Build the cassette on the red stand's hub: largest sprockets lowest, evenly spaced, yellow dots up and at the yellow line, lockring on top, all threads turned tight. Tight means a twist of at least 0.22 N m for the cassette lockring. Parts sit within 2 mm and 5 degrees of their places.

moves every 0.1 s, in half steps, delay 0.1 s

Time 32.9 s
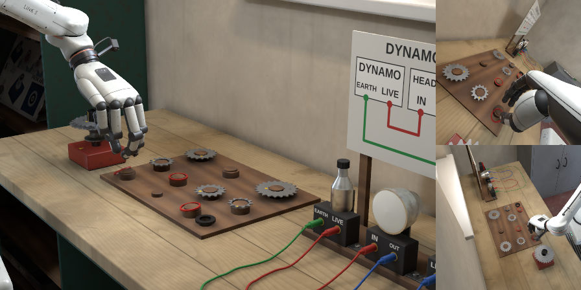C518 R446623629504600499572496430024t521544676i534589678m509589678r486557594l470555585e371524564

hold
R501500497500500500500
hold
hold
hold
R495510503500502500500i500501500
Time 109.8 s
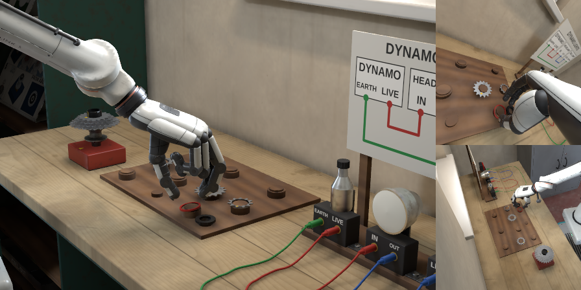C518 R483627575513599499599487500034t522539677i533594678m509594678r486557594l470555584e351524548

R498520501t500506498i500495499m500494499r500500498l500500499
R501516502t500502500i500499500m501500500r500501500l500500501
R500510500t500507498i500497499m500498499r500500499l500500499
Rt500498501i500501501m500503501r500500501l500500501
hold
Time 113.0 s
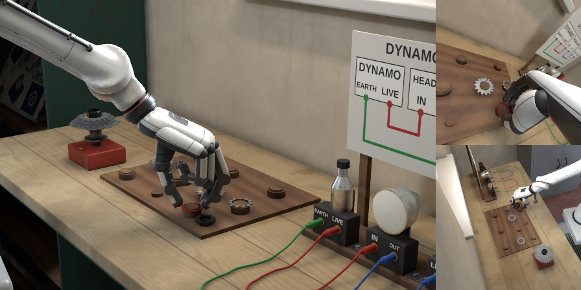C518 R484631575504600500600496500033t521539676i533593678m509594678r486557594l469556584e358524550

hold
hold
hold
Rt500505500i500494500m500494500
Rt500510500m500489500
Rt500505500i500494500m500495500
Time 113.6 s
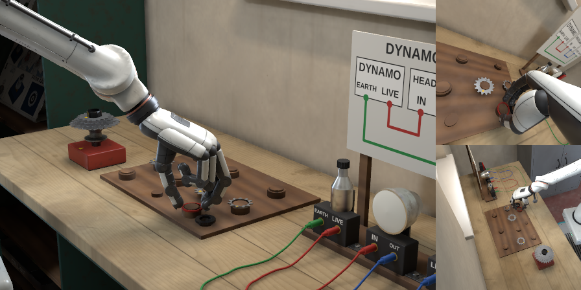C518 R484632575503600500600497500031t521540676i533592678m509593678r486557594l469556584e359523550

Rt500504500i500494500
Rt500503500
Rt501504499i500498499m500496499r500500499l501500499
Rt501511497i499496498m500491498r500500496l501501496
Rt502515495i499493497m500489497
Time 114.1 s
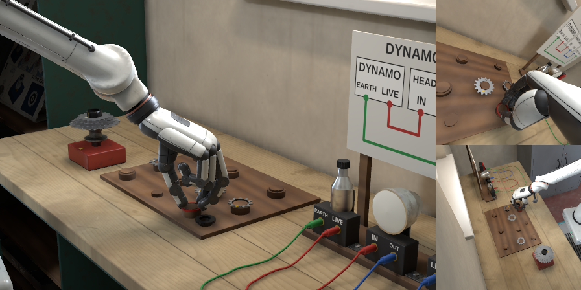C518 R484632575503600500600497500017t521548676i533584679m509588678r486557594l469556584e359523550

Rt501510497i499495498m500492497r500500496l501501496
Rt501512497m499492497r500500496l501501497
Rt500511497m499493497r500500496l501501497
R500492500m499492497r500501496l500501497
R500478500t501513496i499494499r500501496l500501497
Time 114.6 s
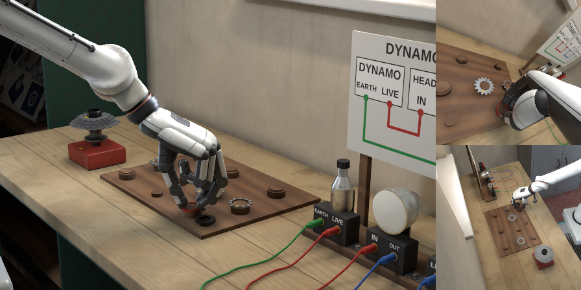C518 R484632575503600500600497500016t522548676i533584677m509585678r486557587l470557578e359523550

R497458506t500511497i499496499m500494497r500501496l500501497
R490442515r499501496l500501497
R476432536502500495500i499495498m500493497l500501497
R460430553503500489500t501513496r499502498
R450438568503500485500t501515496i499494498m500492497
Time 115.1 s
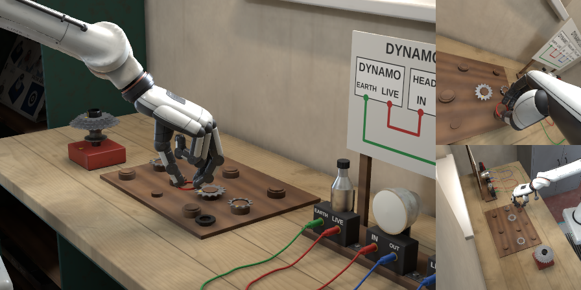C518 R483622577504600500600496499015t522548676i533584678m509585678r486558581l469559574e351524548

R445450575506498486500t501516495i499493498r500502499
R441458581509498486500r500502499
R441466581508498489500
R440474584506498494500
R442476587506498499500
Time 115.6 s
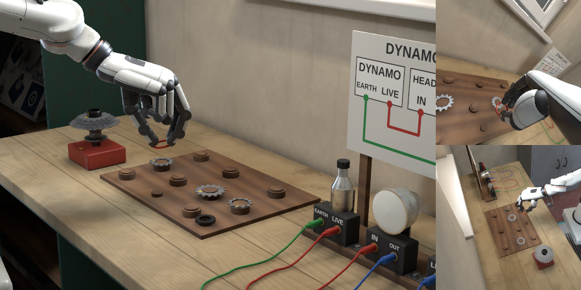C518 R468606599520598506598480499015t522548676i533584678m509585678r486561580l469559572e339529534

R444480586505498502500
R442484587506498503500
R441488588
R441488588
R441492588
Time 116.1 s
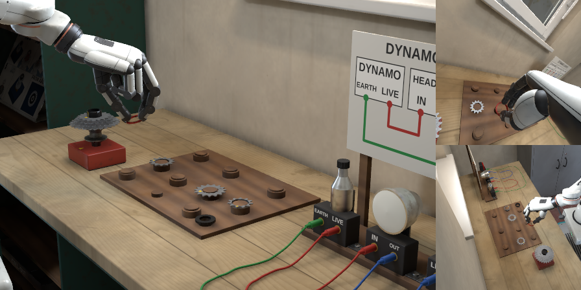C518 R452600623522597510597478498015t522548676i533584678m509585678r486561579l469559572e349528528

R442496590501498506500
R442498592497498511500
R444500591492498511500
R445506588490498510500
R448512585488500511500
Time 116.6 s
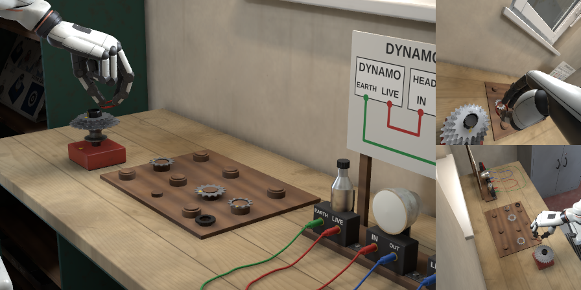C518 R435598647518598508598482499015t522548676i533584678m509585678r486561579l469559572e361524541

R460516565490500510500
R476520540495498507500
R489514517
R495506507
R498500501501500502500t501513496i499494498m500493497
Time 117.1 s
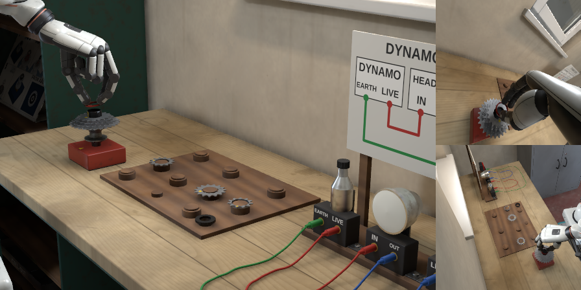C518 R426602662513599500599487500015t522548676i533584678m509585678r486561579l469559572e366524557

Rt501510497i499496498m500494497
hold
hold
hold
hold
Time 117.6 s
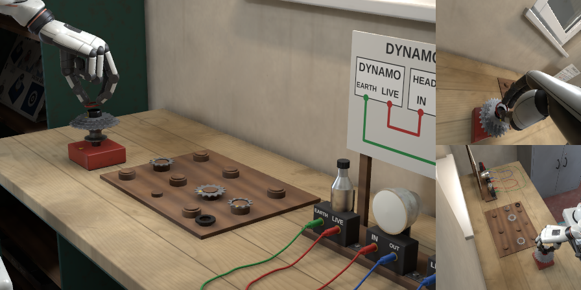C518 R425602662512599500599488500015t522547677i533584677m509584678r486561579l469559572e366524558

R501498497
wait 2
R500508491
R499516485
R501514488
R502510495
R504506498
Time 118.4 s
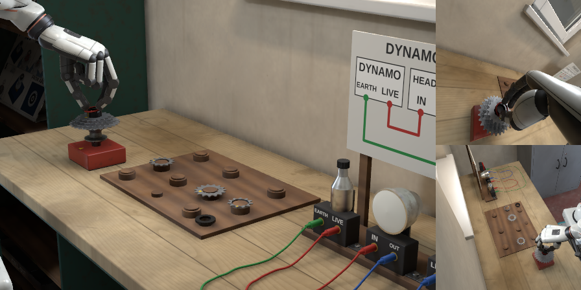C518 R425605661512599500599488500015t522547677i533584677m509584678r486561579l469559572e365523557

R505502497
R508500498499500503500
R510498497499500507500
R510500497499500512500t500513496i500495499m499494498
R510500497500500513500t501515496
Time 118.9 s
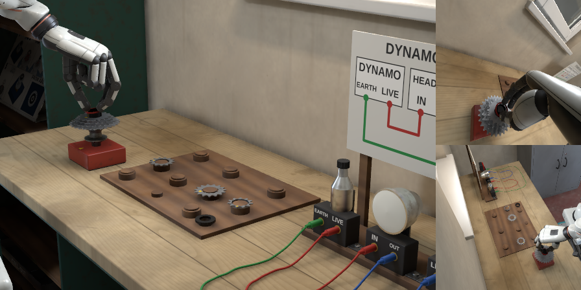C518 R426606661508600500600492500015t522546677i533583677m509582677r486561579l469559572e366523557

R506500499501500511500t501517495i499494498m500495498
R502500499502500508500
hold
Ri499494498
hold
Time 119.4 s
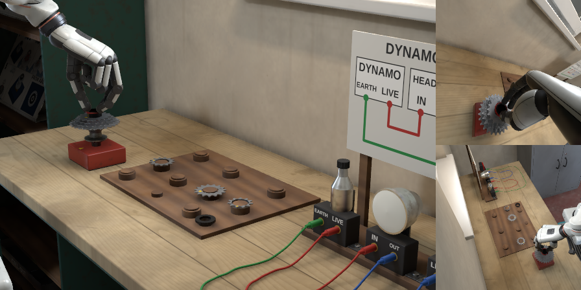C518 R427606660500600500600500500014t521547677i533583677m509581677r486561579l469559572e366524558

hold
Rt501512496i499498499m500499499r500500501l500500501
Rt500494499i500512501m500514501r500497504l501499502
R502498499500500500500t500474501i502525502m500531502r500499507l501498506
Rt500467501i500530501m500528501r500498508l501497507
Ri500523500m500523500
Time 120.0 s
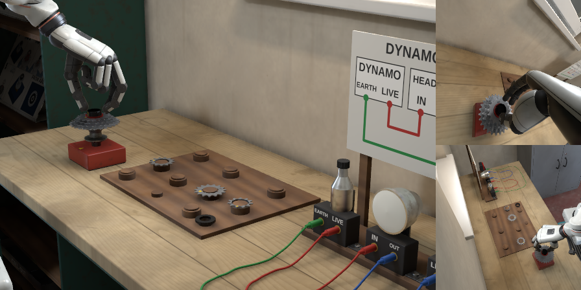C518 R427606661500600500600500500048t521533677i535601679m509603679r486559585l469558577e366524558

Ri499512499r500500503
Rr500500503l500500502
Rr500500503l500500502
Rr500500503l500500502
Rr500499502l501500502
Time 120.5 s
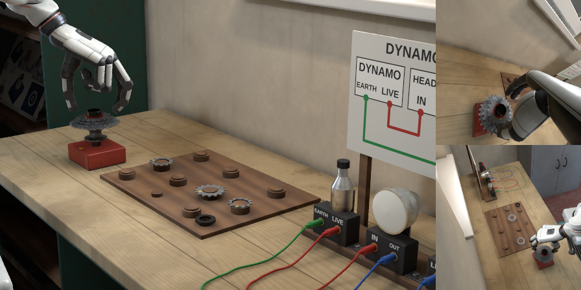C518 R427606661500600500600500500082t521515677i534618678m509618678r486558591l469556581e366524558

Rr500499502l501500502
hold
R503488496l500499501
R505472493
R521468475507502496500
R544480451517506489500
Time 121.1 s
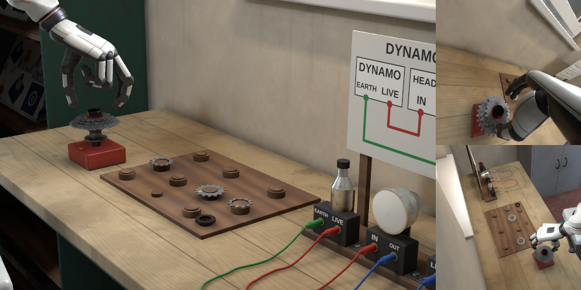C518 R427604660500600500600500500082t521515677i534618678m509618678r486557594l469555584e366523557

R561496431523508483500
R567506421524510478500
R569512420520512478500
R570516424514514484500
R573518425507514487500
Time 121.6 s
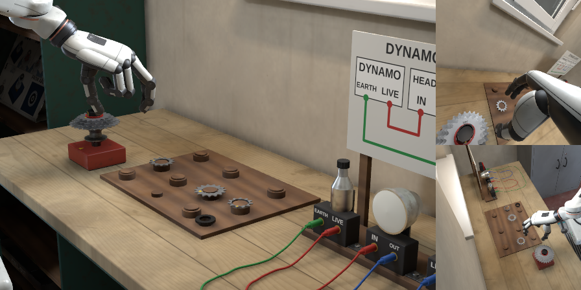C518 R446603642516597519598485490082t521515677i534618678m509618678r486557594l469555584e359524539

R576518426500514491500
R574520426496514493500
R576524426496514493500
R575524428495514496500
R575524428493514499500
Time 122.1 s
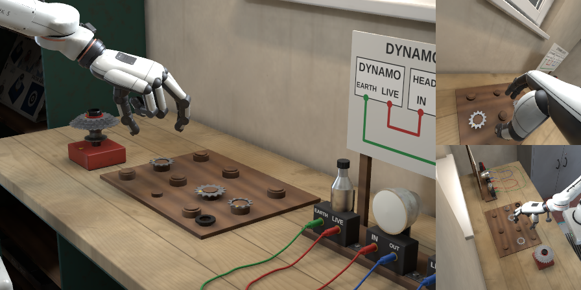C518 R467609622524596517596480479082t521515677i534618678m509618678r486557594l469555584e354525539

R576526430489514506500
R577530432487512514500
R578534434485512519500
R576538434484512525500
R560538447487508523500
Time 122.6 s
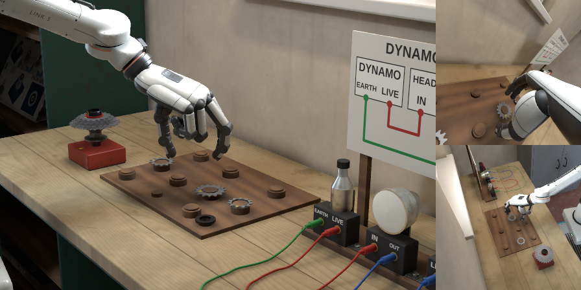C518 R487617603511599505595491470082t521515677i534618678m509618678r486557594l469555584e363523551

R538534466493504513500
R520526482496502505500
R509512491
R503504496
hold
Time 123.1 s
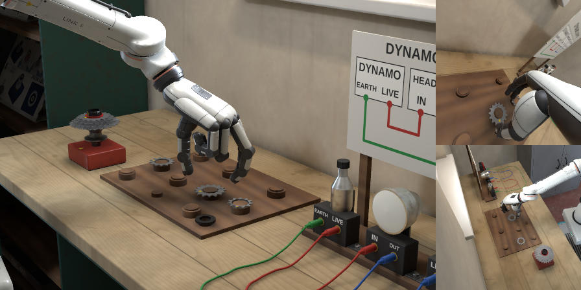C518 R495624596501600500595499468082t521515677i534618678m509618678r486557594l469555584e376524557

R499500498
hold
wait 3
R498498501
hold
R497498499
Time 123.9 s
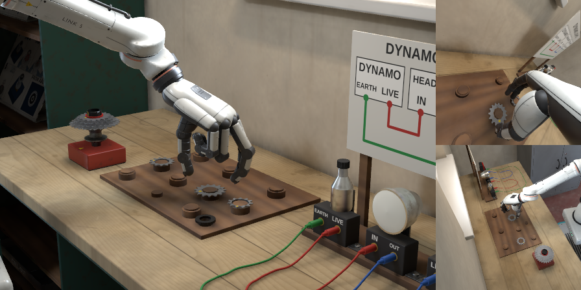C518 R495625596502600499595498468082t521515677i534618678m509618678r486557594l469555584e375524557

hold
hold
R497512499t500503500i500497500m500497500
R495522498t500508500i500492500m500492500
R495528498t500505500i500494500m500493500
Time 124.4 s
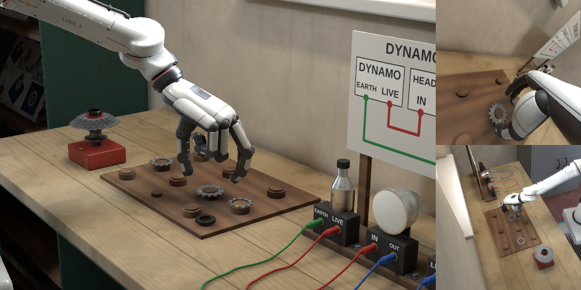C518 R494625596502600499595498468082t521515677i534618678m509618678r486557594l469555584e376524557

R497524499t501510499i500496499m500496499r500500499l501501499
R497520499t500501500i500498500m500498500r500500501l501500500
R497514499t500503500i500495500m500495500
Rt499502500r500500501
R499500498t500509499m500497499r500500499
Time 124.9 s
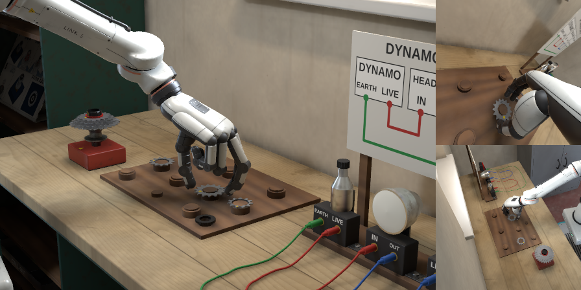C518 R494632596502600499595498468065t522523677i534610678m509610678r486557594l470555584e377524558

Rt502524496i499490498m500490497r500500496l500501497
Rt500501500i500499500m500499500r500500499l500501500
Rt500493501m500502501r500500501l500500501
Rt499488502
Rt499495501i500499500m500500501
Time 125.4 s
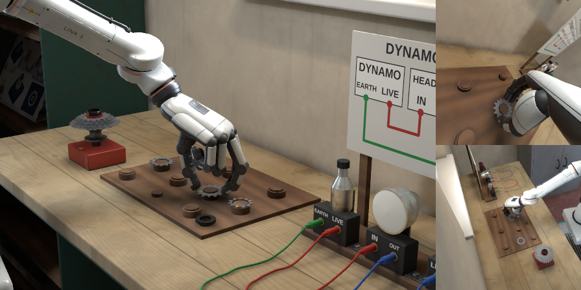C518 R493632596502600499595498468047t522535675i533603677m509603677r486557592l470556583e377524558

Rt500505500i500493500m500493500
Rt500507500i500490500m500489500
Rt500506500i500495500m500495500
Rt500499500i500495500m500495500
Rt500506499m500498499r500500499l500500499
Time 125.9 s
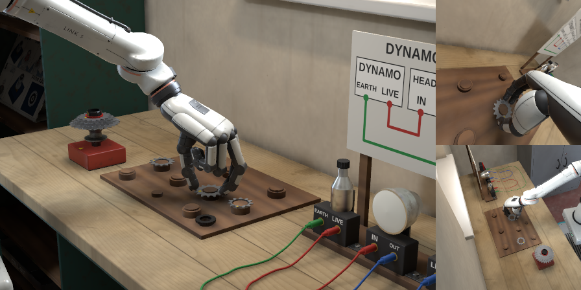C518 R494632596502600499595498468045t521531677i534597678m509598678r486557594l470555585e377524558

Rt501512498i499494499m500494498r500500496l501501497
Rt502519496i499492498m500491497l501501496
Rt502517496r500500496l501501496
Rr500500496l501501496
Rr500500496
